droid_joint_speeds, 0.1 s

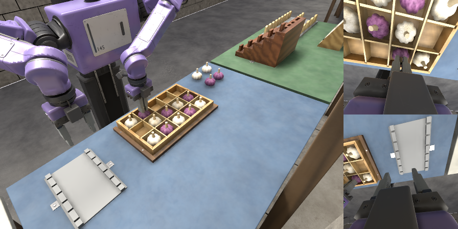R joints 156 58 21 113 -39 -87 56, 452 -340 172, 0 0 -100, 1 -100 0, 60. L joints 117 -2 58 100 -46 -66 105, 382 -73 61, 0 0 -100, 2 -100 0, 9. Torso joints 710. Base. Camera 933 -426 582, -55 51 -66, 71 70 -5

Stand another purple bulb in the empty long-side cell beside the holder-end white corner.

[0.00, 0.00, 0.00, 0.00, 0.00, 0.00, 0.00, 0.36, 0.00, 0.00, 0.00, 0.00, 0.00, 0.00, 0.00, 0.66, 0.000, 0.000, 0.000, 0.00]
